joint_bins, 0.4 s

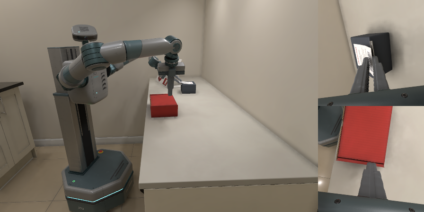R joints 116 36 -106 76 -54 88 -69, 667 -212 1003, -9 27 -96, 95 30 0, 0. L joints 125 55 -125 131 -134 73 8, 653 326 953, 78 17 -61, -59 -12 -79, 9. Torso joints 549. Base. Camera 829 -1157 1274, -22 92 -34, 97 22 -2

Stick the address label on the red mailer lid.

128 128 128 128 128 128 128 0 128 128 128 128 128 128 128 0 128 128 128 128
